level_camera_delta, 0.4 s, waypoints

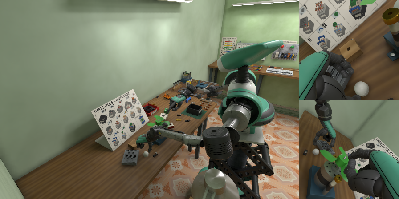R 145 601 998, -37 91 -20, -78 -42 -46, 0, tips 33 78 94, 29 110 121, 5 40 64, -10 37 59, -22 37 54. L -53 722 771, -1 100 1, 77 1 -64, 42, tips 15 -19 125, 24 -76 125, 7 -76 125, -10 -41 66, -21 -39 59. Base. Camera 1578, -2 44 90, 100 4 0

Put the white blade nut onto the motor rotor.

R500500500t500501499i500500500m500500500r500500500l500500500 L500536500500500500498t500500500i500502500m500501501r500500501l500500501 B500500500
